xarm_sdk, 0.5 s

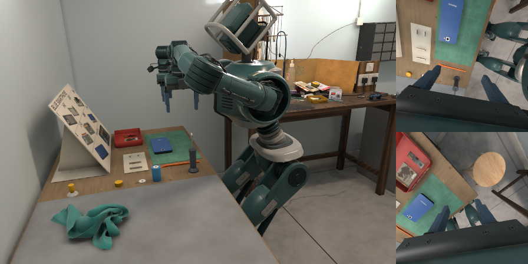R 320 -271 160, -1 0 -100, -48 -87 0, 60. L 310 72 194, 1 0 -100, -100 -2 -1, 96. Base. Camera 499 1144 480, -21 -92 -33, -97 24 -4
right.set_servo_cartesian([319.7, -271.2, 160.0, 179.9, 0.5, -29.0])
right.set_gripper_position(460)
left.set_servo_cartesian([310.4, 72.3, 193.9, -179.6, 0.1, -89.0])
left.set_gripper_position(738)
base.move(0.0, 0.0, 0.0)

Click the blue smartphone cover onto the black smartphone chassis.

finish()
